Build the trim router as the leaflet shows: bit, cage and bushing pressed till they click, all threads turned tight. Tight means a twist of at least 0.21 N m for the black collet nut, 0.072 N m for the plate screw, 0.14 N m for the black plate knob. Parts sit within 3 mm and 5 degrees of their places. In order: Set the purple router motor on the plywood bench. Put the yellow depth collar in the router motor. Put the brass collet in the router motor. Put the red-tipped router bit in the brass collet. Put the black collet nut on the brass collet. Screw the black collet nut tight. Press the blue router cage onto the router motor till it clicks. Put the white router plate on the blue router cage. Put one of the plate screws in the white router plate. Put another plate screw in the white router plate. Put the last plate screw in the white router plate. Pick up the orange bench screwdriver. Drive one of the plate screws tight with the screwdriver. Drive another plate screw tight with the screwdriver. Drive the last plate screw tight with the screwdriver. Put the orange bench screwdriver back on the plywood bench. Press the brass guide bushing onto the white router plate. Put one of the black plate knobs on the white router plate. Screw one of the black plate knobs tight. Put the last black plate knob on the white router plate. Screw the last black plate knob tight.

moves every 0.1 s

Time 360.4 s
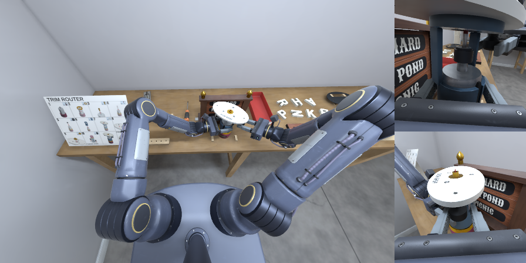C556 R557641359421524557559500581038e594554299 L548656369598504521521500402077e446593334 E497556

R497498486
R480499501
R472499513
R479499517
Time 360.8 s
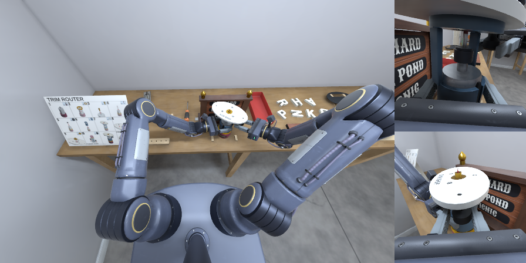C556 R551641361422524557559500581038e593553299 L548656369598502520520499402077e446594335 E497556

R495499513
R515500499
R524500485
R514499481
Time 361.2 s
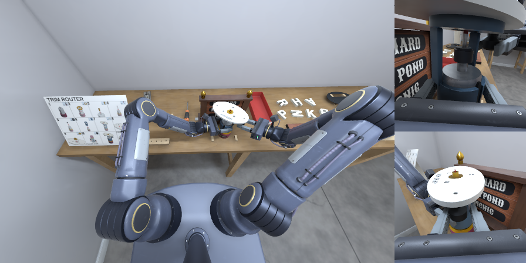C556 R557641359421524557559500581038e594554299 L548656369598504521521500402077e446593334 E497556

R498498486
R480498501
R472499513
R479500516
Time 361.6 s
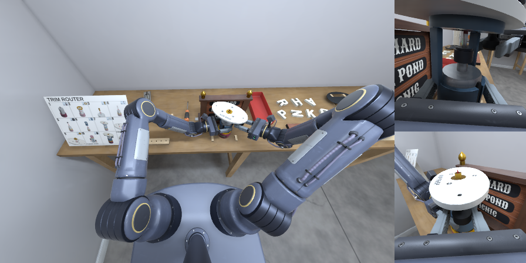C556 R551641361422524557559500581038e593553299 L548656369598502520520499402077e446594335 E497556

R495499512
R515499499
R524500485
R515499480
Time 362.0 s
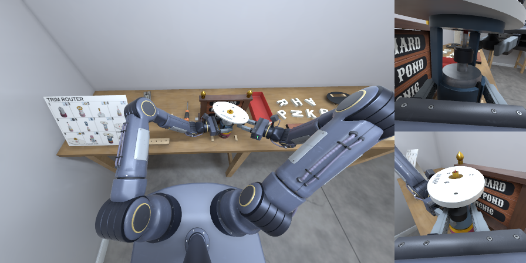C556 R557641359421524557559500581038e594554299 L548656369598504521521500402077e446593334 E497556

R497498486
R480499501
R471500513
R479500517
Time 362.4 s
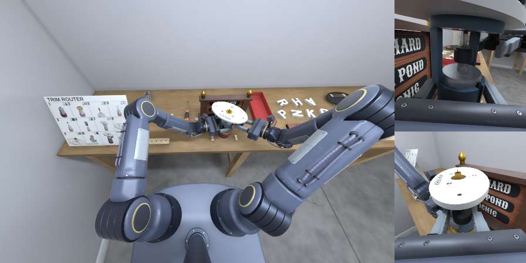C556 R551641361422524557559500581038e593553299 L548656369598502520520499402077e446594335 E497556

R495499512
R515499498
R524499485
R516499484
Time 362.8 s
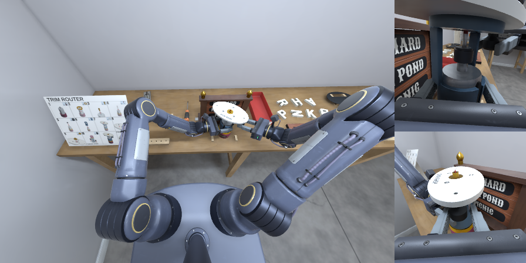C556 R558641359421524557559500581038e594554299 L548656369598504521521500402077e446593334 E497556

R503499490
R496499495
hold
hold
hold
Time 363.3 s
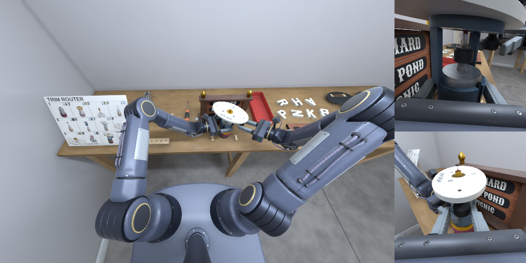C556 R557641357421524557559500581038e595553297 L548656369598504520521500402077e446593334 E497556

R500500500500498500500
R501500500500497500500
R500499497
R495498496
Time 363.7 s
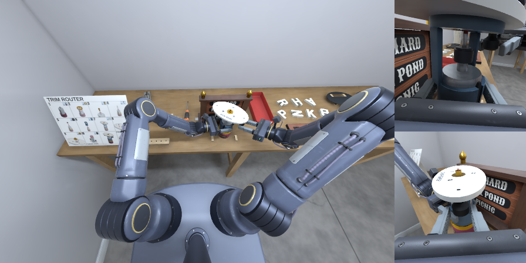C556 R558641357420524555556501583038e595554298 L548656369598504521521500402077e446593334 E497556

R483498505
R473499514
R480500517
R497499512
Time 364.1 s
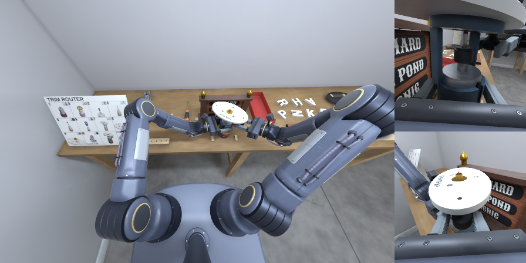C556 R551641362420524555556500583038e593554300 L548656369598503520520500402077e446593334 E497556

R516499499
R524499485
R517499481
R500499486
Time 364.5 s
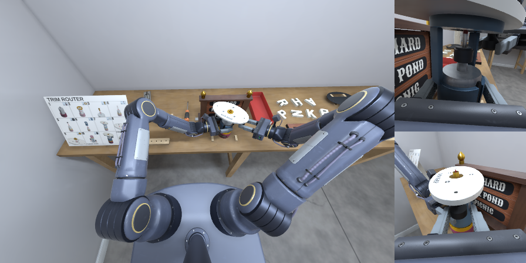C556 R558641359420524555557500582038e595554298 L548656370598503521521500402077e446593335 E497556

R481499500
R472499513
R479499516
R496499512
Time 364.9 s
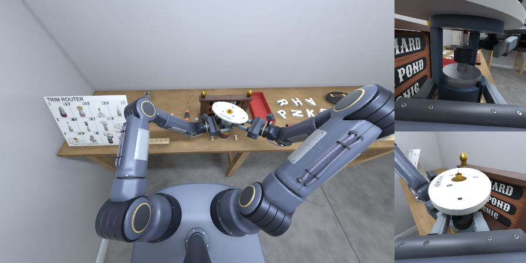C556 R551641362420524555557500582038e593554300 L548656369598503520520500402077e446593334 E497556

R516500498
R524500486e504501496
R516499481
R499499486
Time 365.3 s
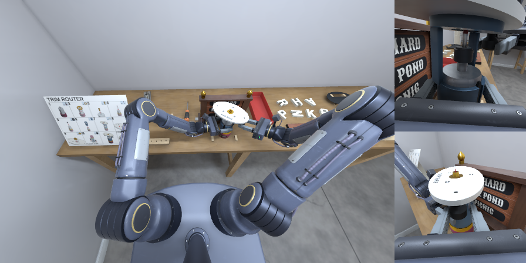C556 R558641359420524555556500583038e594554299 L548656369598503521521500402077e446593335 E497556

R481499499
R472499513
R479499516
R496499512
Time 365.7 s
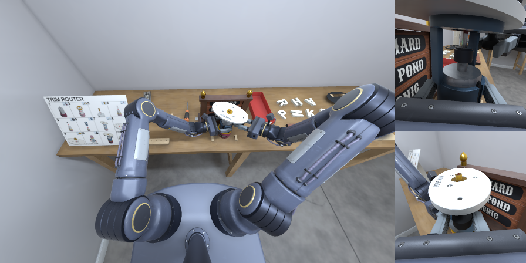C556 R551641362420524555557500582038e593554300 L548656369598503520520500402077e446593334 E497556

R516499498
R524499486
R517499484
R505499489
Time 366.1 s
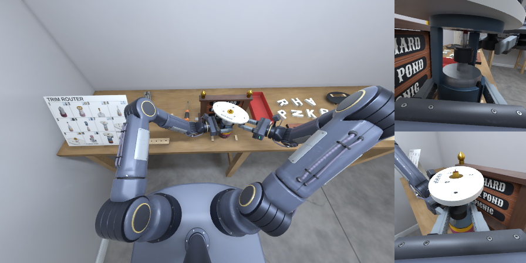C556 R558641359420524555557500582038e594554299 L548656369598503521521500402077e446593335 E497556

hold
hold
R498499499
hold
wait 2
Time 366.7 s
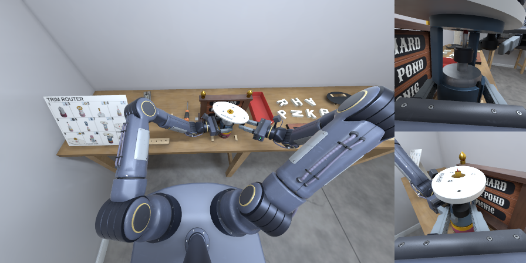C556 R558641358420524555556500583038e594553298 L548656369598503521521500402077e446593335 E497556

R498499501500504500500
R498499502500508500500
R497498503501509500500
R497498503500509500500
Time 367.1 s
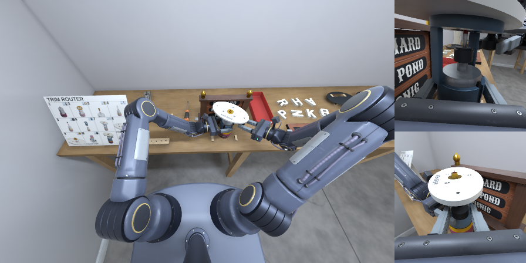C556 R557640359426523563565500576038e594552297 L548656369598503521521500402077e446593335 E497556

hold
R499499499500502499500
hold
R499499499500500500462
hold
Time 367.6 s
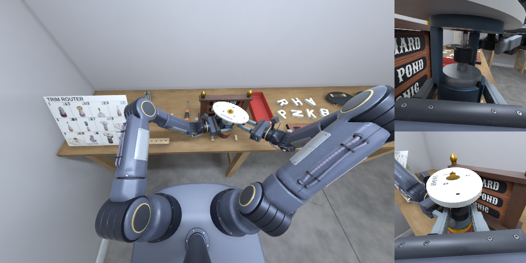C556 R557640360428524565567500574038e594552296 L548656369598503520520500402077e446593335 E497556

hold
hold
hold
hold
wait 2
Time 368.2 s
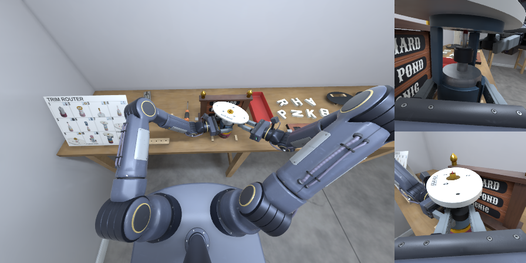C556 R557640359428524565567500574030e594552296 L548656369598503520520500402077e446593335 E497556

R499499499501493500500
R498499498501485500500
R497499497500480500500
R497499496500479499500
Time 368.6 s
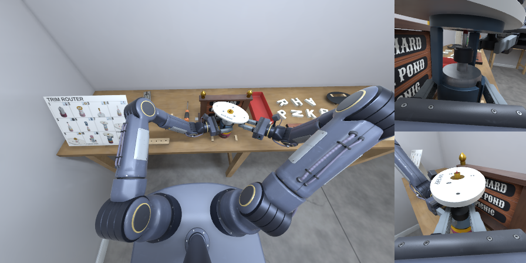C556 R557640359417524551552500585031e594554299 L548656370597503522522500403077e446593334 E497556

R497499496500478499500
R496500496500479500500
R496500497500485500500
hold
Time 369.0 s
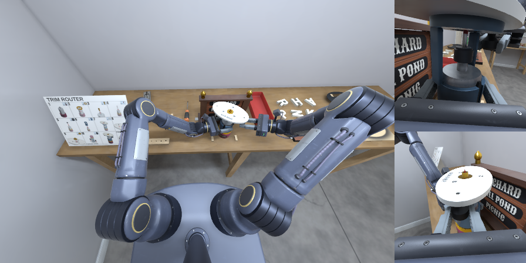C556 R557640359408524532533500594030e594558304 L548656370597503522522500403077e446593334 E497556

hold
hold
R498500498500500500500 L497500499
R498500498500502500516 L497499499500501500527
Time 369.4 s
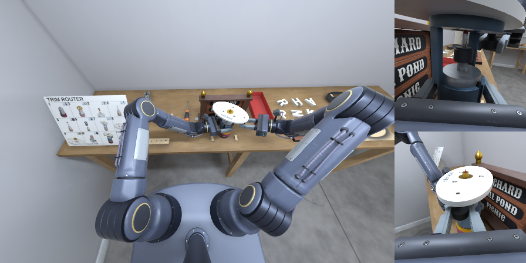C556 R557640359409524533534500594030e595558304 L548656369598503521521500402077e446593334 E497556

L497499499500501500500
hold
hold
hold
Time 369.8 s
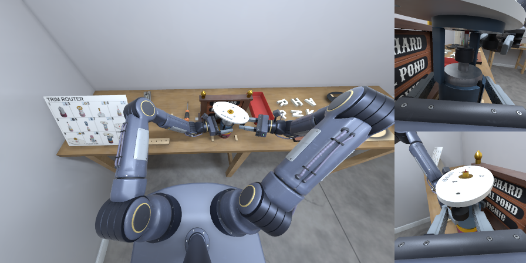C556 R557640358409524533534500594046e595557303 L548656370598503521521500402101e446593334 E497556

L499499499
R501498499 L498499498
R506497497 L489499497
R512496494 L479498495
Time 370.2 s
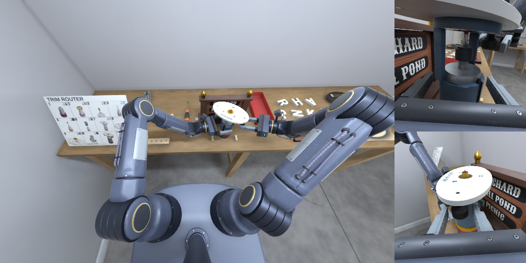C556 R559640358409524533535500594046e595557303 L545656369598504521521500402104e445592334 E497556

R517494492 L471498493e484491497
R520493491 L468498492
R519494491 L470498493
R515495493 L475499494
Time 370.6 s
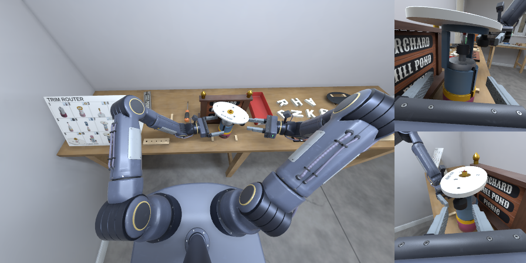C556 R567638355409524534535500594046e597557300 L533655366598504521521500402104e437589333 E497556

R508497496 L485498496
R502499498
L499499499
R499499499
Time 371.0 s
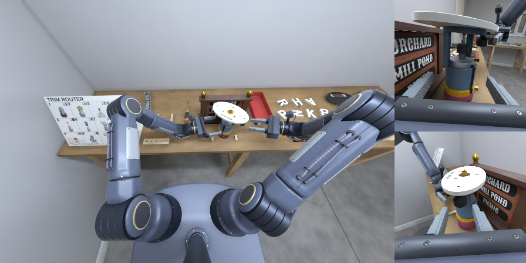C556 R568638354409524533535500594046e597557300 L531655366598504521521500402104e435588332 E497556

R499500498501501500530 L497499499500500500470
R498508493501504501500 L488498500499497501500
R498518487501509502540 L477496501498494503460
R498528482502513504540 L464494502497490505460
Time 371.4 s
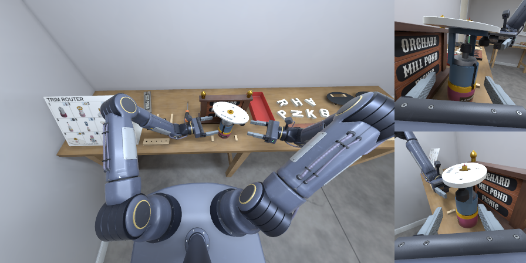C556 R568643351412522542543500590076e599558299 L524654366596507526526499404088e432585330 E497556

R497533480503516504535 L454493503496488507460
R493533484503517504500 L448493504496486507460
R489528491503517504500 L447492504496486507474e478470477
R482521502503517504500 L447493503496486507500
